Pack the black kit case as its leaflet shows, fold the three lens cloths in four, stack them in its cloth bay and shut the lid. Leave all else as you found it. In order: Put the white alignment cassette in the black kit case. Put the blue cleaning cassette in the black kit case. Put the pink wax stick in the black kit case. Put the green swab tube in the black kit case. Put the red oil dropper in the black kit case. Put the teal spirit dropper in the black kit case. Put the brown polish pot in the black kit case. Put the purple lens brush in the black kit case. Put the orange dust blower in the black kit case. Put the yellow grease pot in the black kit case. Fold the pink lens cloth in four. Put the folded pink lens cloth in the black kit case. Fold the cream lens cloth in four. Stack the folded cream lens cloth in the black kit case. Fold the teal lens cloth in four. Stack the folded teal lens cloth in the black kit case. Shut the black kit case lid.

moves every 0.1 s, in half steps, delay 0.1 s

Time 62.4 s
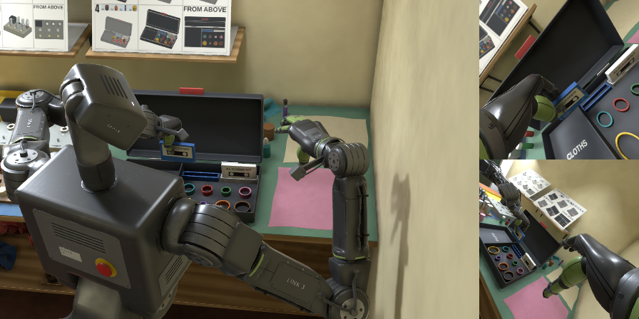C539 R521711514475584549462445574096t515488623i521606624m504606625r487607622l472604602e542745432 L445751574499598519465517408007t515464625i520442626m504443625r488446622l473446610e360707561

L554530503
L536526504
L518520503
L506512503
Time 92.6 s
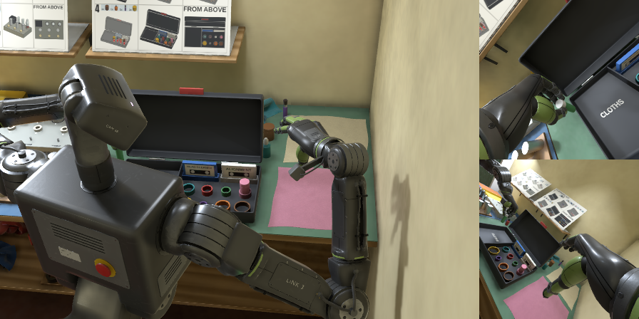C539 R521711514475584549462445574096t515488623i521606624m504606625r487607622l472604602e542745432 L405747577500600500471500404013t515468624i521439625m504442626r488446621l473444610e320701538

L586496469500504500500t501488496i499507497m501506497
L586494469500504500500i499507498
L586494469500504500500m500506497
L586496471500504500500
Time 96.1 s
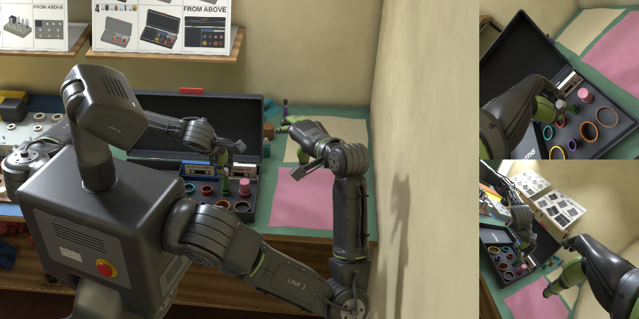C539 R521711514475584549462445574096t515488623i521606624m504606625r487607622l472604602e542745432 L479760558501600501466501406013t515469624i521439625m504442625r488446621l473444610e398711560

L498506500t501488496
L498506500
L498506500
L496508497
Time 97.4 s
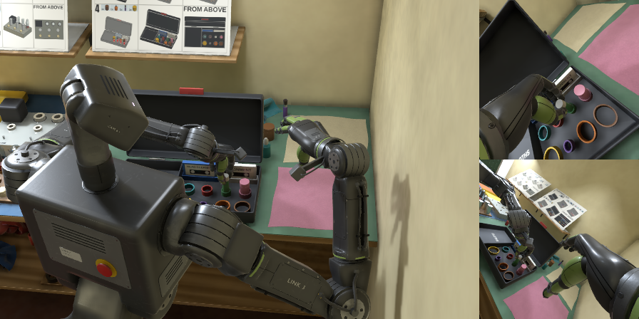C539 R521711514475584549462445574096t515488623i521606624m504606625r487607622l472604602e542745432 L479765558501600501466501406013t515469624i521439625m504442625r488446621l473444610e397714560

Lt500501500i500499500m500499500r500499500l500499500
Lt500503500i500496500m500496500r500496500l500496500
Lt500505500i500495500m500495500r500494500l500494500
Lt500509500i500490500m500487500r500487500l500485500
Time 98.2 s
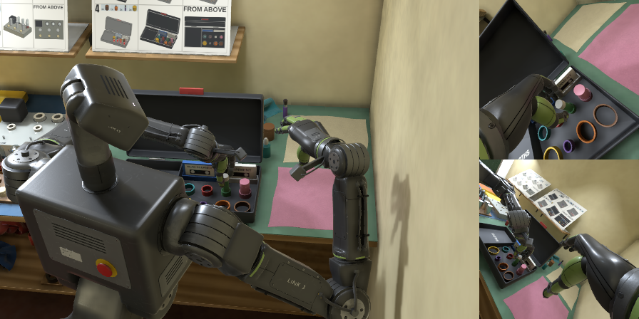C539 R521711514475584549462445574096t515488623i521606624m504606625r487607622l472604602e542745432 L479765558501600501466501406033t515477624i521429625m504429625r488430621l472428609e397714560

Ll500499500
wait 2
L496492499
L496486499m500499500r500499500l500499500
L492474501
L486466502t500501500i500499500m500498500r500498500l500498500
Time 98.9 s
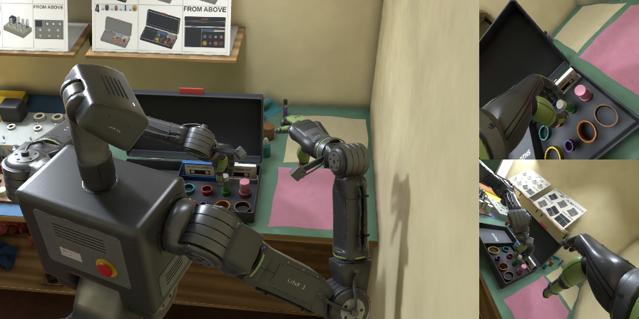C539 R521711514475584549462445574096t515488623i521606624m504606625r487607622l472604602e542745432 L479764558501600501466501406033t515477624i521429625m504430625r488429621l473427609e397714560

L471464505r500499500l500499500e476476508
L454464509t500502500i500498500m500498500r500498500l500498500
L435468512t500502500
L423476516498500502500t500503500i500498500m500498500r500498500l500498500
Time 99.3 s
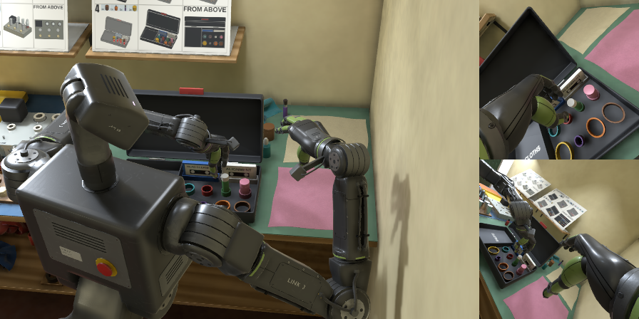C539 R521711514475584549462445574096t515488623i521606624m504606625r487607622l472604602e542745432 L474757559501600501466502406035t515478624i521428625m504428625r487427621l472425609e392709562

L416478517t500502500
L416480517r500499500e417484501
L416484519e412484496
L414490519e413488488
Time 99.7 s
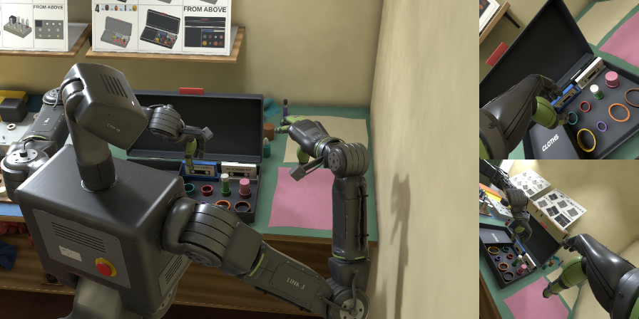C539 R521711514475584549462445574096t515488623i521606624m504606625r487607622l472604602e542745432 L457752563501600500466501406039t515480624i521426625m504426625r487425622l472424609e374707563

L414492521500498500500
L415494523t500501500i500499500r500499500l500499500
L413498523500498502500
L414498521
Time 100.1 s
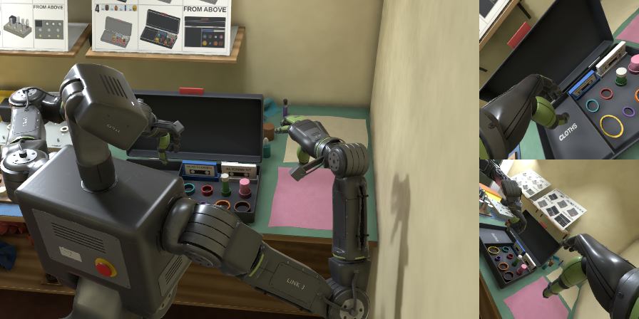C539 R521711514475584549462445574096t515488623i521606624m504606625r487607622l472604602e542745432 L439751568501600500467501406039t515480624i521426625m504426625r487425622l472423609e354705560

L416496521500498500500
L416496521m500499500
L417496523500498500500e419484447
L419498528
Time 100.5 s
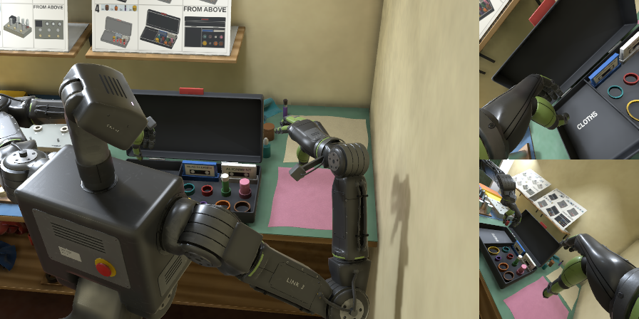C539 R521711514475584549462445574096t515488623i521606624m504606625r487607622l472604602e542745432 L420751572501600500468500405041t515481624i521425625m504426625r487424622l472423609e335704550

L422500534500498500500
L425502541
L428504545
L431506552
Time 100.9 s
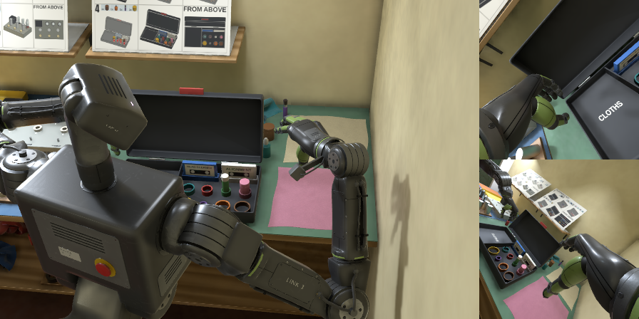C539 R521711514475584549462445574096t515488623i521606624m504606625r487607622l472604602e542745432 L404751580500600500469500405041t515481624i521425625m504425625r487424622l472423609e321702538

L433508554
L437508555
L441508553
L449512551
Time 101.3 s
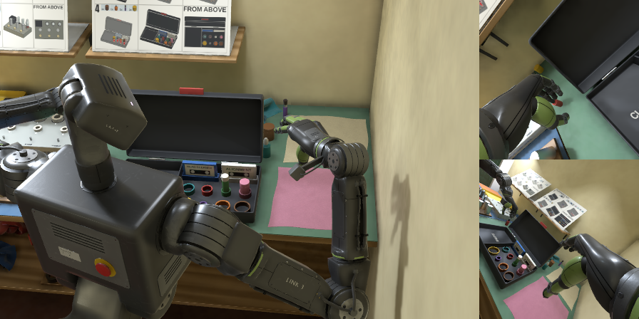C539 R521711514475584549462445574096t515488623i521606624m504606625r487607622l472604602e542745432 L389753591500600500469500405041t515481624i521425625m504425625r487424622l472423609e314701531

L464516549
L478520547
L491522541
L499520534
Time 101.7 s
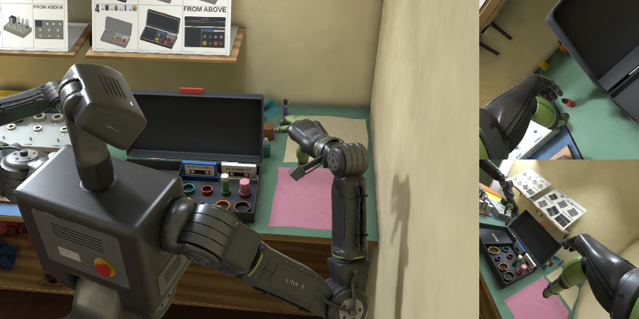C539 R521711514475584549462445574096t515488623i521606624m504606625r487607622l472604602e542745432 L381756602500600500469500405041t515481624i521425625m504425625r487424622l472423609e314701531

L501512522
L502506512
L499502504
hold
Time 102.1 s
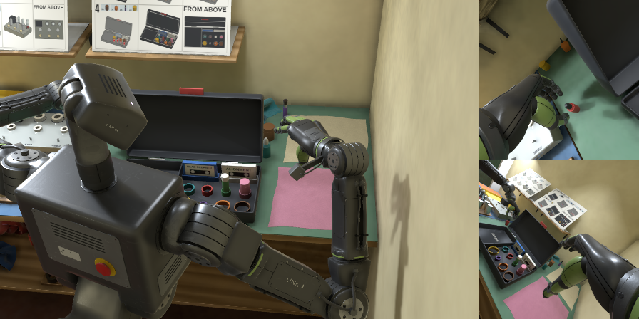C539 R521711515475584549462445574096t515488623i521606624m504606625r487607622l472604602e542745432 L381760608500600500469500405041t515481624i521425625m504425625r487424622l472423609e317702534

hold
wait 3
L502498498
hold
hold
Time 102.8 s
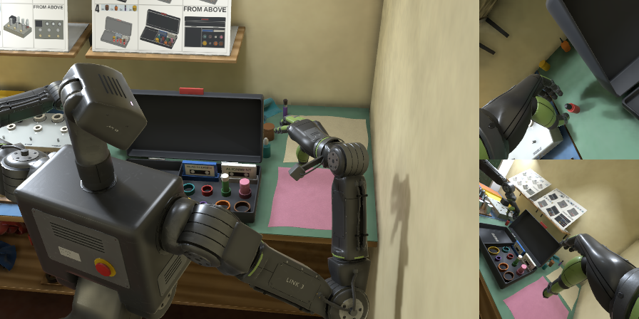C539 R521711514475584549462445574096t515488623i521606624m504606625r487607622l472604602e542745432 L381760609500600500469500405041t515481624i521425625m504425625r487424622l472423609e317703534

L500496498
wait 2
L500502498
L500508498
L501518496
L501526496t500499500r500501500l500501500
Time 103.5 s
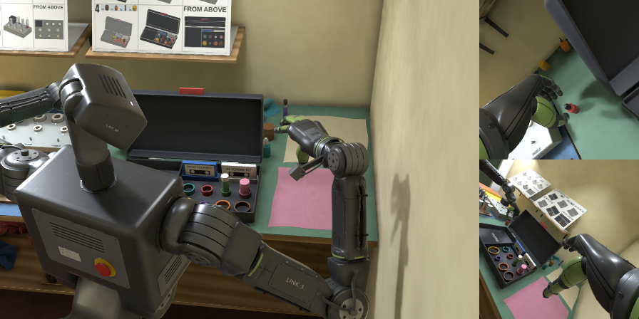C539 R521711514475584549462445574096t515488623i521606624m504606625r487607622l472604602e542745432 L381761609500600500469500405041t515481624i521425625m504425625r487424622l472423609e317703534

L500532498t501495500i499503500m500501500
L498536498t501500500i499500500m501500500
L498534498t500496500i500502500m500501500r500501500
L498530498t500501500i501500500m500501500e503500505
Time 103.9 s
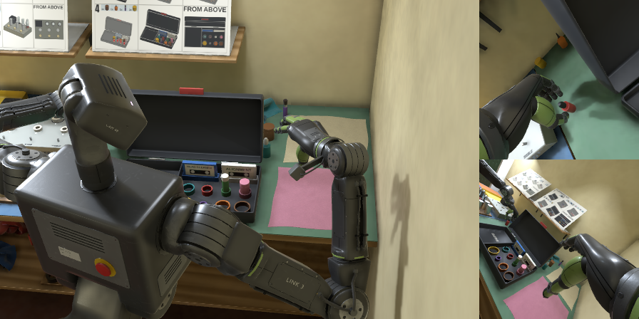C539 R521711514475584549462445574096t515488623i521606624m504606625r487607622l472604602e542745432 L381768608500600500469500405037t515478624i521427625m504425625r487425622l472423609e318704535

L500520498
L500510498t500502500
Li499500500
hold
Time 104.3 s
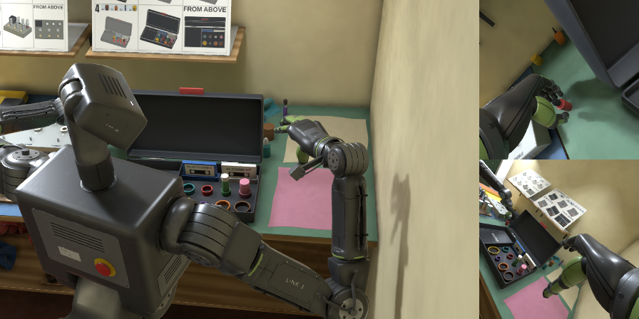C539 R521711515475584549462445574096t515488623i521606624m504606625r487607622l472604602e542745432 L381773608500600500469500405038t515479624i522427625m504426625r487426622l472424609e318705536

L500498498
hold
Lt500496500i500505500m500505500r500505500l500506500
hold
Lt500496500i500505500r500505500l500505500
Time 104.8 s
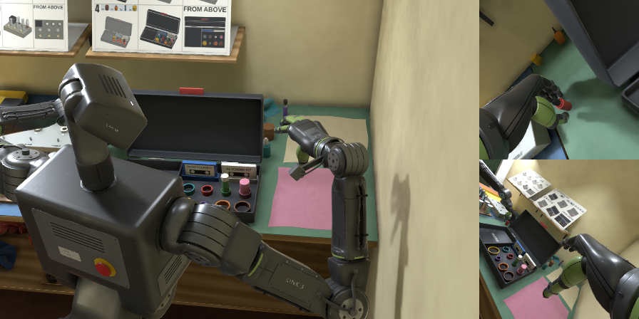C539 R521711515475584549462445574096t515488623i521606624m504606625r487607622l472604602e542745432 L381774608500600500469500405034t515478624i521429625m504428625r487428622l472427609e318705536

Lt500496500i500505500m500505500r500505500l500505500
Li500505500r500505500l500505500
Lt500496500i500505500m500505500r500505500l500505500
Lt500496500i500505500m500505500r500505500l500505500
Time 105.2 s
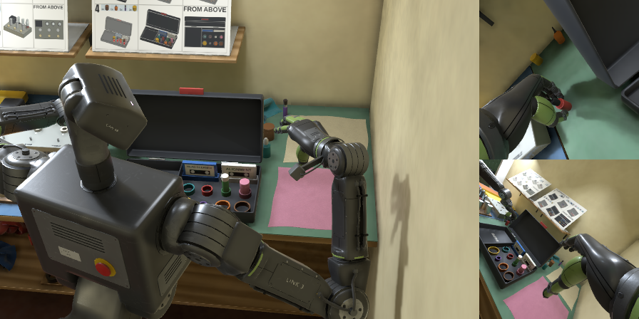C539 R521711515475584549462445574096t515488623i521606624m504606625r487607622l472604602e542745432 L381774608500600500469500405024t515474624i521435625m504434625r487435622l472433609e318705536

Lt500496500i500505500m500505500r500505500l500505500
Lt500501500i501500500m500505500r500505500l500505500
Li500500499m500505500r500505500l500505500
Lm500505500r500505500l500505500
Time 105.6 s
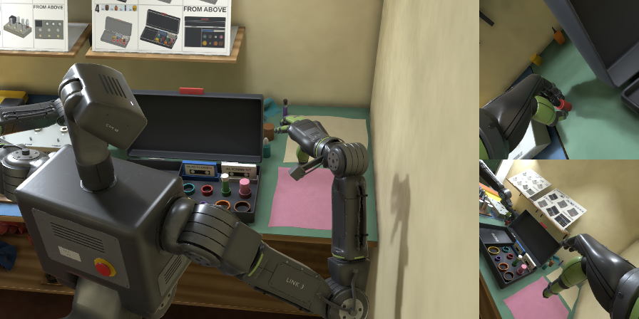C539 R521711514475584549462445574096t515488623i521606624m504606625r487607622l472604602e542745432 L381773608500600500469500405020t515473625i521437626m504440625r487441622l472439609e318705536

Lm500505500r500505500l500505500
Lt500492499i500503500m500500499r500502500l501501500
Lt501487497i500505499m500500499
hold
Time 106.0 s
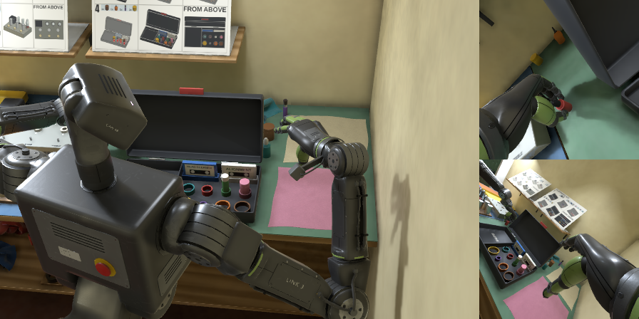C539 R521711515475584549462445574096t515488623i521606624m504606625r487607622l472604602e542745432 L381774608500600500469500405018t515473625i521438625m504442626r487445622l472443609e318705536

Lt501489497i500506498m501503498
Lt501489497i500508497m501505498
Lt501488497i499509497
hold
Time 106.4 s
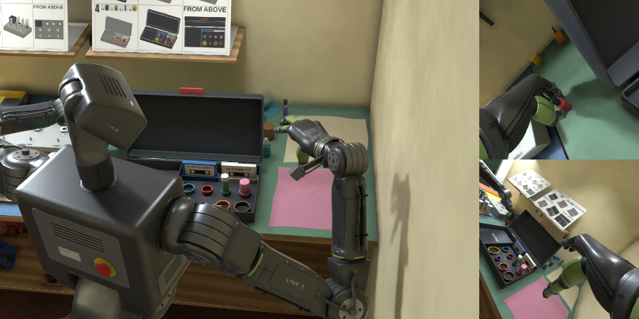C539 R521711514475584549462445574096t515488623i521606624m504606625r487607622l472604602e542745432 L381774608500600500469500405016t515471624i521437625m504441625r487445622l473442609e318705536

hold
L500492498m500504498
L501486496
L499476494
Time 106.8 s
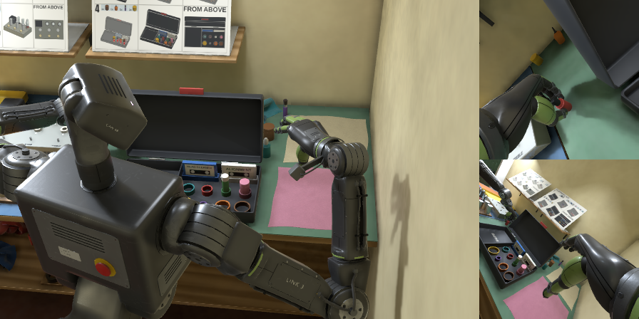C539 R521711515475584549462445574096t515488623i521606624m504606625r487607622l472604602e542745432 L381773608500600500469500405016t515471624i521437625m504441625r487445622l473442609e318705536

L499468492
L501460482
L503454470
L507452455
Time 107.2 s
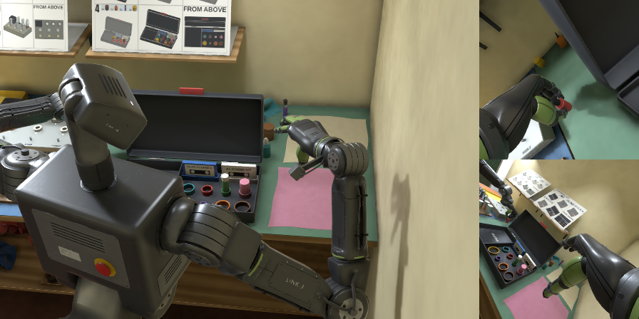C539 R521711515475584549462445574096t515488623i521606624m504606625r487607622l472604602e542745432 L381766605500600500469500405016t515471624i521437625m504442625r487445622l473442609e317703534

L511452441
L519458434
L529464432t501486496i500510497
L545472434t501484495i500511497m500505498
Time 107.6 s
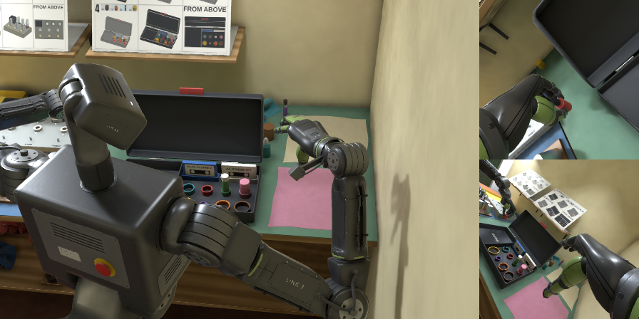C539 R521711514475584549462445574096t515488623i521606624m504606625r487607622l472604602e542745432 L384757593500600500470501405016t515471624i521437625m504442625r487445622l473442609e313701528

L556482438500502500500t501482495i500512497
L566488444498504500500
L569490446498504502500t501481495i499513496m501506498r500501500l500501500
L573492449e540506553
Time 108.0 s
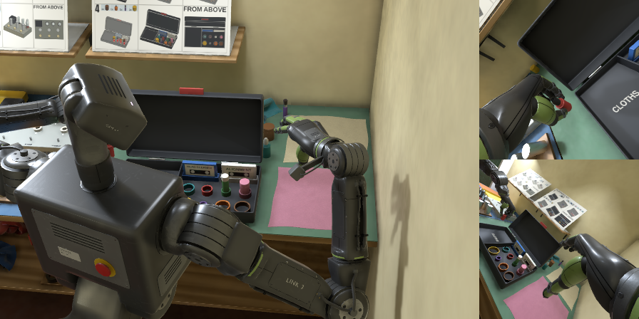C539 R521711514475584549462445574096t515488623i521606624m504606625r487607622l472604602e542745432 L397753580500600500468500405016t515470624i522438626m504441625r487445622l473442609e315701531

L576494453500502500500e553506559
L579498462
L582500468502502500500
L585502473t502485495i499512496
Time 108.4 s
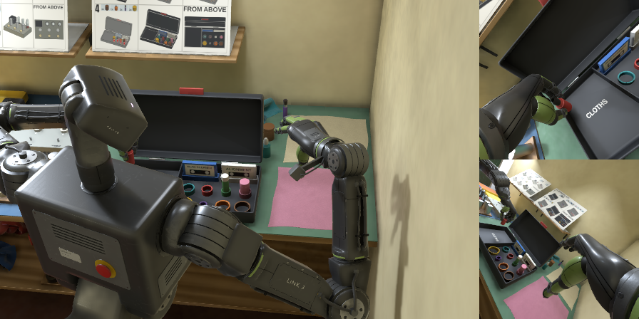C539 R521711514475584549462445574096t515488623i521606624m504606625r487607622l472604602e542745432 L413753571500600500467500406016t515470624i521438626m504441626r487446622l473443609e326703543

L587504477t502488497i499510497m500505498
L587504477502500498500
L585502477504500499500
L585504477t501487496e600508536
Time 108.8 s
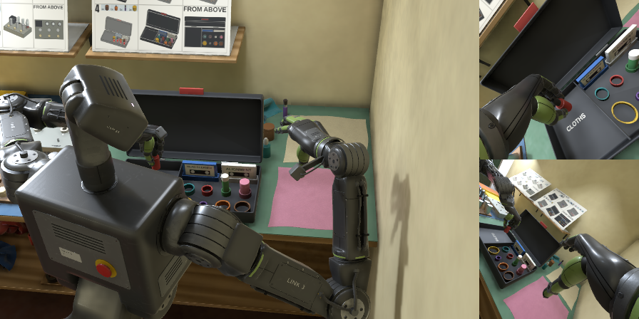C539 R521711515475584548462445574096t515488623i521606624m504606625r487607622l472604602e542745432 L432754566500600502467502406016t515471625i521438626m504442625r487446622l473443609e345707556

L584504479502500500500
L582504481504500501500
L578506480
L568512482502500498500
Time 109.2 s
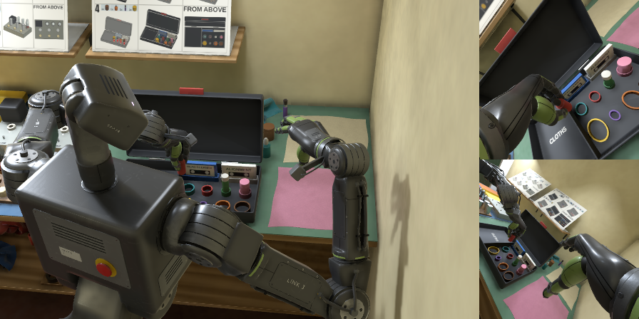C539 R521711514475584549462445574096t515488623i521606624m504606625r487607622l472604602e542745432 L451755562500600504467504406016t515471624i521438626m504442625r487446622l473443609e367709562

L555518486
L540526490e543512499
L528532492
L519530495
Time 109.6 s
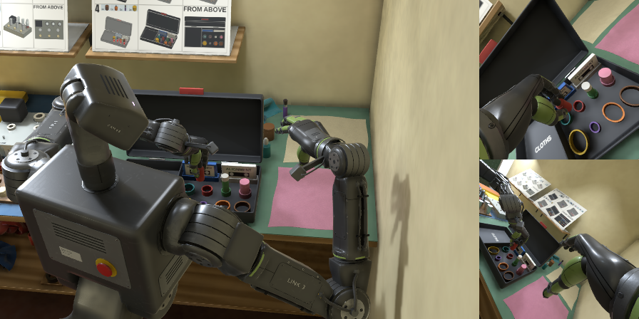C539 R521711514475584549462445574096t515488623i521606624m504606625r487607622l472604602e542745432 L462760560500600505467505406016t515471624i521438626m504442625r487446622l473443609e381712562

L515528496
L510518500
L504510499
L500504498
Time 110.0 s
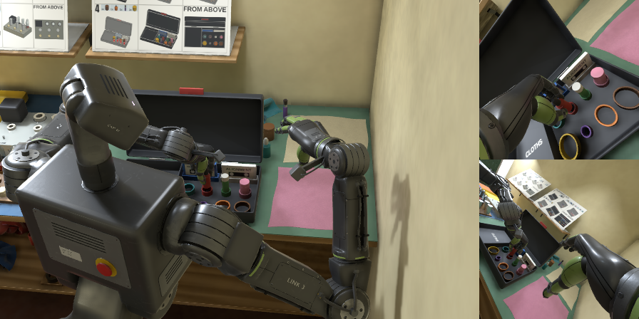C539 R521711514475584549462445574096t515488623i521606624m504606625r487607622l472604602e542745432 L466766559500600505467505406016t515471624i521438626m504442625r487446622l473443609e385716562

L498500498
hold
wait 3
L496498501
hold
